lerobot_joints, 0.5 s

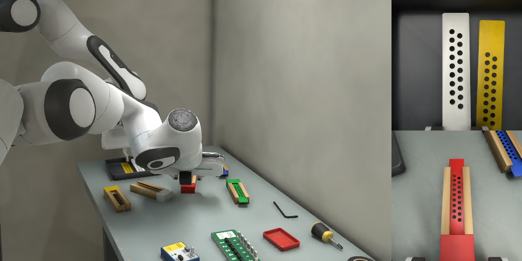R joints 54 56 -15 73 63 25 113, 676 203 56, 27 57 -78, 90 -44 -1, 56. L joints -18 24 1 122 24 43 52, 596 486 26, -1 -30 -95, -100 4 0, 24. Camera 200 -1006 596, 36 88 -30, 93 -38 1
{"right_j1.pos": 53.6, "right_j2.pos": 55.8, "right_j3.pos": -15.2, "right_j4.pos": 73.4, "right_j5.pos": 63.1, "right_j6.pos": 24.8, "right_j7.pos": 112.5, "right_grip.pos": 70, "left_j1.pos": -18.0, "left_j2.pos": 23.6, "left_j3.pos": 1.5, "left_j4.pos": 121.9, "left_j5.pos": 23.9, "left_j6.pos": 43.0, "left_j7.pos": 52.5, "left_grip.pos": 30}

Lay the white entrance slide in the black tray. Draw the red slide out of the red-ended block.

{"right_j1.pos": 53.6, "right_j2.pos": 55.8, "right_j3.pos": -15.2, "right_j4.pos": 73.3, "right_j5.pos": 63.1, "right_j6.pos": 24.8, "right_j7.pos": 112.5, "right_grip.pos": 70, "left_j1.pos": -18.0, "left_j2.pos": 24.1, "left_j3.pos": 1.5, "left_j4.pos": 121.8, "left_j5.pos": 24.0, "left_j6.pos": 42.7, "left_j7.pos": 52.3, "left_grip.pos": 49}
